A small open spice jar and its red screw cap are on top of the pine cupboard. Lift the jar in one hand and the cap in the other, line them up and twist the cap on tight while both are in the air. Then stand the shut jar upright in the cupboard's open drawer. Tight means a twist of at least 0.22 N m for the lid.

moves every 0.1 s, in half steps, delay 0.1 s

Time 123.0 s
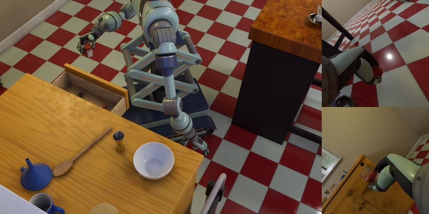C551 R404830629526501404404495474036t515521624i521572625m504572626r488572621e455854751 L568979549500600500406500534032t515480624i524434625m506432625r490457556e523856547

R502458499e487456495 L500460500e495458496
R502456499e485456496 L501460502e495458496
R503458500e486456498 L503462500e495460496
R503460500e486456498 L501462502e494460499
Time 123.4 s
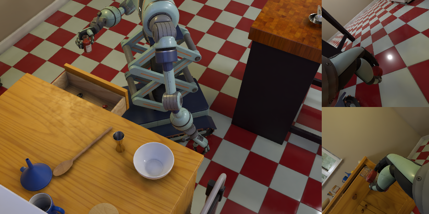C551 R404821629526501404404495474036t515521624i521572625m504572626r488572621e455845750 L568970549500600500406500534032t515480624i524434625m506432625r490457556e523847547

R504458499e488456497 L500460500e495458496
R504458499t501523494m500491497r501497500e488456497 L500458500e494456495
R503458500e486456498 L502458499e494456495
R503458500e485456496 L502460499e495458496
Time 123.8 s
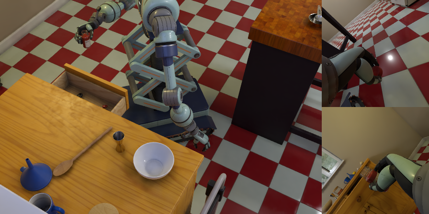C551 R404812629526501404404495474036t515521624i521572625m504572626r488572621e455836751 L568961549500600500406500534032t515480624i524434625m506432625r490457556e523838547

R503458500e485456496 L501462502e493460497
R503458500e485456496 L501460502e492458496
R503458500e485456496 L500460500e494458495
R504458499e485456496 L502460499e494458495
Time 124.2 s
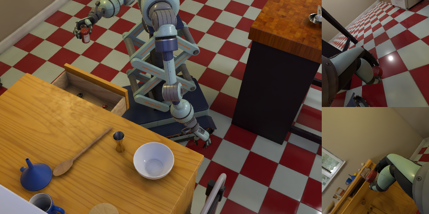C551 R404804629526501404404495474036t515521624i521572625m504572625r488572622e455827751 L568952549500600500406500534032t515480624i524434625m506432625r490457556e523829548

R504460499e485456496 L501462502e493458497
R503458500e483454497 L500460500e493458497
R503462500e484454499 L501462502e494460499
R503468500e484454499 L502470499e495464506
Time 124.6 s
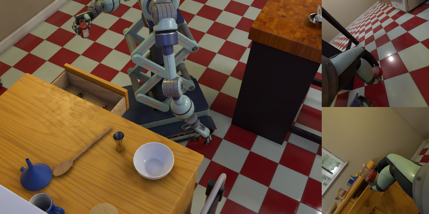C551 R404795629526501404404495474036t515521624i521572625m504572625r488572622e455818751 L568944549500600500406500534032t515480624i524434625m506432625r490457556e523821548

R504474499e484462499 L501478502e493472507
R504482499e483474497 L501484502m500509497e493480500
R503490500e483488497 L501492502
hold
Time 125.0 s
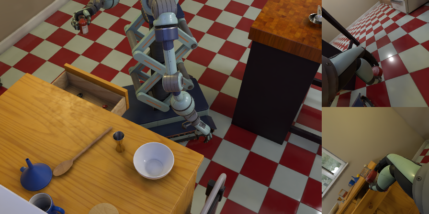C551 R404790629526500404404495474036t515521624i521572625m504572625r488572622e456811751 L568938549500600500406500534032t515480624i524434625m506432625r490457556e523815550

hold
hold
hold
R505496497 L496480501497496500500
R504498492i499490498r500496499 L491460504492494496500
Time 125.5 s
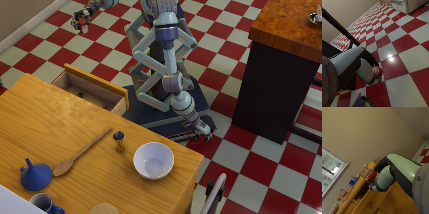C551 R404789629526501404404495474036t515521624i521572625m504572625r488572622e455811751 L568938549500600500406500534032t515480624i524434625m507432625r490457556e523815550

R504498482 L481432508487490492500
R504498475 L475408510485486489500t501481496m499510496
R504498465 L471396508482484488500i498509498
R507500458 L471394511480482490500e474442440
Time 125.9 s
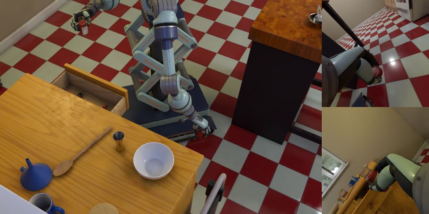C551 R404790625526500404404495474036t515521624i520572625m504572625r488571622e456814747 L565924550506599491404508526032t515480624i524434625m506432625r490457556e520806538

R507498455 L471394511479482488500
R506500454502500499500 L471394511481484487500
R505500455 L468396510482484488500
R505498455 L464398511483482490500
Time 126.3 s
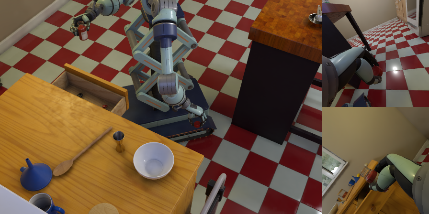C551 R405790615526501404404496474036t515521624i520572625m504572625r488571622e456819735 L558901552516596478403519512031t515480624i523434625m506432625r490457556e517794527

R506498454 L457400511484482492500
R507500455499500498500 L449404512487484495500
R505500455 L442410512489484498500
R505498455 L436414514490484500500
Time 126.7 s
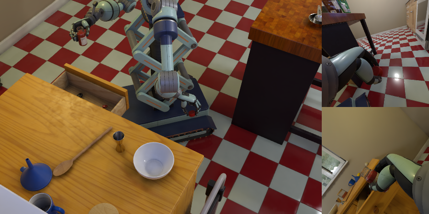C551 R405791605527501404404496473036t515521624i520572625m504572625r488571622e457823724 L548879554525592470403525497031t515480624i523434625m506432625r490457556e517783519

R506500454 L430420513494484502500
R507502455502502499500 L423424513496486505500
R506500457 L420428513497486507500e478464486
R504500458 L419430514497486507500
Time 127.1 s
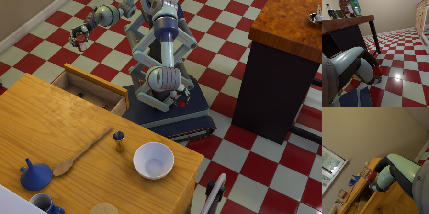C551 R406791595526500403404497474036t515521624i520572625m504572625r488571622e458825713 L533861557527591468404523484031t515480624i523434625m506432625r490457556e517773515

R504498465 L419430514497486507500
R505498472 L419430514497486507500
R506498481 L419428514497486507500
R505498489 L419428514497486507500
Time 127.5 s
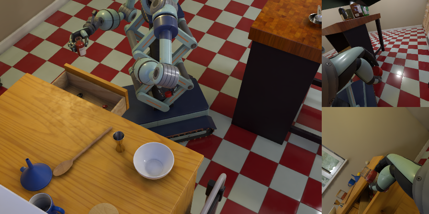C551 R406792587526501403403497474036t515521624i520572625m504572625r488571622e459825704 L514846559525592470405517474031t515480624i523434625m506432625r490457556e514766512

R504498495 L419430514499484506500
L418430512500482507500
R503498500 L418426509502482506500
L419426507504480502500
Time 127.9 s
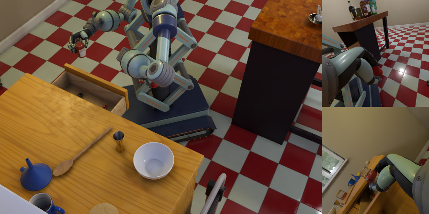C551 R406792585526501403403497474036t515521624i520572625m504572625r488571622e459825703 L496830562523593472408512463031t515480624i523434625m506432625r490457556e508762511

L419424504507476500500
L420422501509472499500
L422420494512470496500
L423420491515468497500e461478504
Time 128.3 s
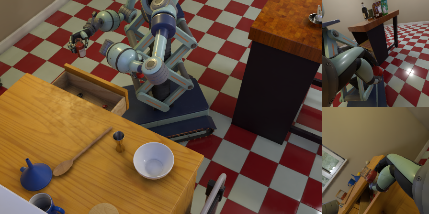C551 R406792585526501403403497474036t515521624i520572625m504572625r488571622e459825703 L478814563527594480416513448031t515480624i523434625m506432625r490457556e503757511

L424420493517466496500e462478502
L424420493517466496500t500481496i499508498
Rt499523494 L423422496514464500500
L421424500510464503500
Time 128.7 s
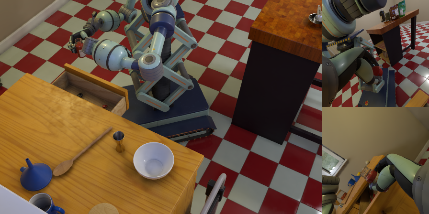C551 R406792585526501403403497474036t515521624i520572625m504572625r488571622e459825703 L462797562533594498431523431031t515480624i523434625m506432625r490457556e498752511

L421428507505464507500
L423432513501464512500
L425438519494466516500
L429442524491468519500
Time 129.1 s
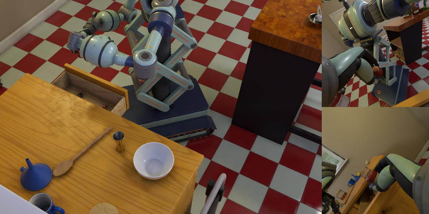C551 R406792585526501403403497474036t515521624i520572625m504572625r488571622e459825703 L444781563527596511451523416031t514480624i524434625m506432625r490457556e492748512

L431446527488468518500
L432450529487470519500
L430456533490470520500
L428464537494468516500
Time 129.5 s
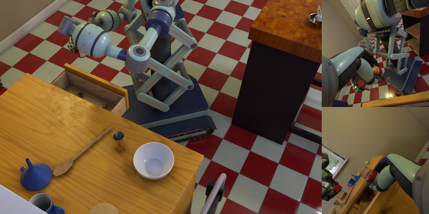C551 R406792585526501403403497474036t515521624i520572625m504572625r488571622e459825703 L427770568512599507471510405031t514480624i524434625m506432625r490457556e485743514

L435484539505470507500
L446506541519474499500
L460520536524478495500
L474522529523484494500
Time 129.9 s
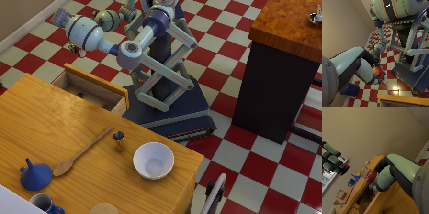C551 R406792585526501403403497474036t515521624i520572625m504572625r488571622e459825703 L412766577505599512492512401031t514480624i524434625m506432625r490457556e477742517

L487516519515490494500
L494510512509496496500
L497504507504498499500
hold
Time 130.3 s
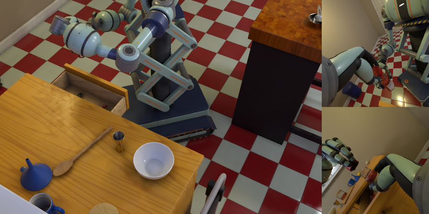C551 R406792585526501403403497474036t515521624i520572625m504572625r488571622e459825703 L407770582508597524501524403031t514480624i524434625m506432625r490457556e475746518

hold
hold
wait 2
L506498501
hold
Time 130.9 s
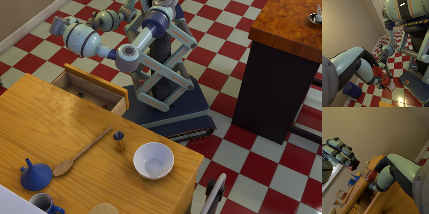C551 R406792585526501403403497474036t515521624i520572625m504572625r488571622e459825703 L407770582508597525502525403031t514480624i524434625m506432625r490457556e475746518

L504496502
hold
L504498502
hold
Rt501533489i500484496m501488496r499495499 Lt502480496
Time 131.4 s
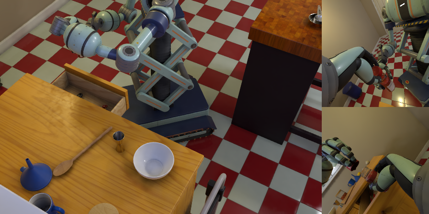C551 R406792585526501403403497474036t515521624i520572625m504572625r488571622e459825703 L407770582508597525502525403031t514480624i524434625m506432625r490457556e475746518

Rt502538486i500481495m501487495r500494499
Rt502540485i500479494m501485495
hold
hold
hold
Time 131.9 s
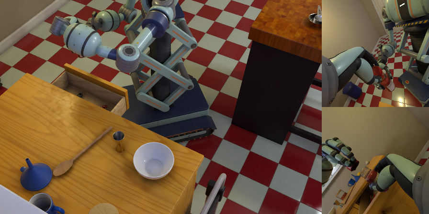C551 R406792585526501403403497474035t515521624i521571625m504571625r487571622e459825703 L407770582508597525502525403031t515479624i524434625m506432625r490457556e476746518

hold
L501502502
L501508502
L501510502
L501510502
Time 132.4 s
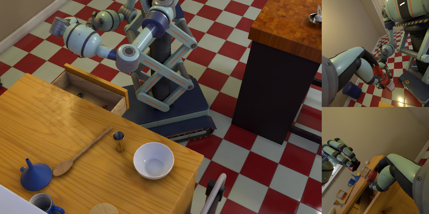C551 R406792585526501403403497474035t515521624i521571625m504571625r487571622e459825703 L407771582508597525502525403031t515479624i524434625m506432625r490457556e475747518

L502510503499500498500
L502508503
L502508503
L501508502
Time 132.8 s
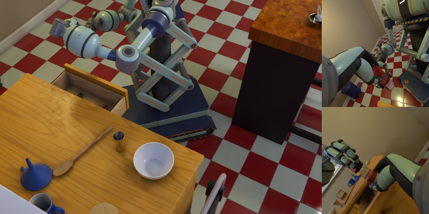C551 R406792585526501403403497474035t515521624i521571625m504571625r487571622e459825703 L407774583509597524502524403031t515479624i524434625m506432625r490457556e475748518

L504508502
L505506504
L505504507
L506502508
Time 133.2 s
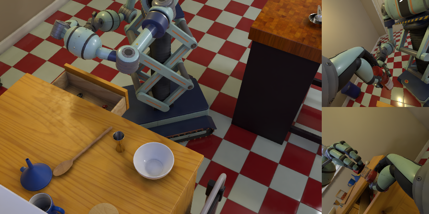C551 R406792585526501403403497474035t515521624i521571625m504571625r487571622e459825703 L407776583509597524502524403031t515479624i524434625m506432625r490457556e475748518

L507500510
L506500508498500501500
L504500509494500502500
Rt504540484r500493498 L505500511486500505500
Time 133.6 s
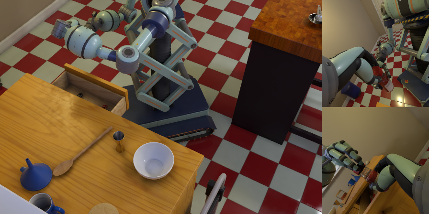C551 R406792585526501403403497474035t514521624i521571625m504571625r487572622e459825703 L407776585508597523502523403031t515480624i524434625m506432625r490457556e475748518

L505500511480500507500e480484510
L505502507479500508500e478482511
L505504507479500508500e478486511
L504506502482500506500e478490511
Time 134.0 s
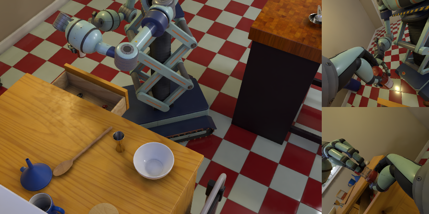C551 R406792586526500403403497474035t514521624i521571625m504571625r487571622e459825703 L407777585503600509501509400031t515480624i524434625m506433625r490457556e474745518

L503508500485500503500
L502506499
L502506499
L503506500
